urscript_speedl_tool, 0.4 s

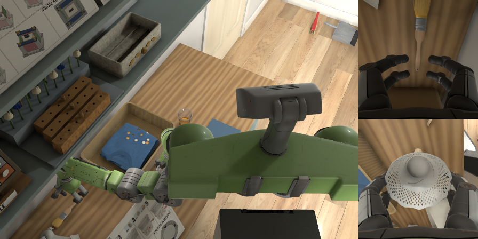R 9 1483 872, -1 100 -1, 66 0 -75, 112, tips 18 -64 147, 18 64 147, -18 64 147, -18 -62 147. L -399 1534 793, 0 100 0, -86 0 50, 36, tips 18 26 131, 18 -26 131, -18 -26 131, -18 25 130. Base. Camera 1606, 2 78 62, 100 -3 0

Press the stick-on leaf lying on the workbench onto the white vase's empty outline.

speedl(in_tool([0.007, -0.002, -0.037, -0.03, -0.06, 0.01]), a=5) # right
rq_move(59) # right
set_thumb([0.000, 0.000, 0.000]) # right
set_index([0.000, 0.000, 0.000]) # right
set_middle([0.000, 0.000, 0.000]) # right
set_ring([0.000, 0.000, 0.000]) # right
speedl(in_tool([0.000, 0.000, 0.000, 0.00, 0.00, 0.00]), a=5) # left
rq_move(207) # left
set_thumb([0.000, -0.011, -0.004]) # left
set_index([0.000, 0.015, -0.005]) # left
set_middle([0.000, 0.012, -0.005]) # left
set_ring([0.000, -0.012, -0.001]) # left
set_base([0.000, 0.000, 0.000])
